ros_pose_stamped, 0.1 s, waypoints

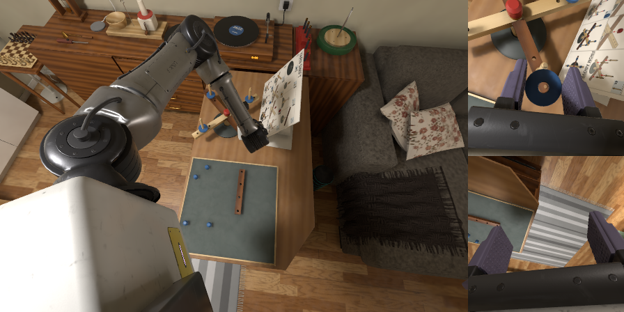R 546 -252 513, 0 0 -100, 0 -100 0, 94. L 404 411 230, 22 71 -67, 96 -30 0, 45. Base. Head 66 68. Camera 183 52 907, 16 35 -92, 91 -41 0
right_pose: {position: {x: 0.5456, y: -0.2517, z: 0.5134}, orientation: {x: 1.000, y: 0.000, z: 0.000, w: 0.000}}
right_gripper: {position: 0.0940}
left_pose: {position: {x: 0.4041, y: 0.4110, z: 0.2305}, orientation: {x: -0.736, y: -0.542, z: -0.326, w: 0.240}}
left_gripper: {position: 0.0446}
base: {forward: 0.0000, left: 0.0000, turn_left: 0.000}
head: {pan: 1.150, tilt: 1.181}

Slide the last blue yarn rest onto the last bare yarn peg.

right_pose: {position: {x: 0.5452, y: -0.2520, z: 0.5127}, orientation: {x: 1.000, y: 0.000, z: 0.000, w: 0.000}}
left_pose: {position: {x: 0.4104, y: 0.4321, z: 0.2256}, orientation: {x: -0.736, y: -0.545, z: -0.324, w: 0.239}}
left_gripper: {position: 0.0346}
base: {forward: 0.0002, left: 0.0003, turn_left: -0.001}
head: {pan: 1.149, tilt: 1.181}
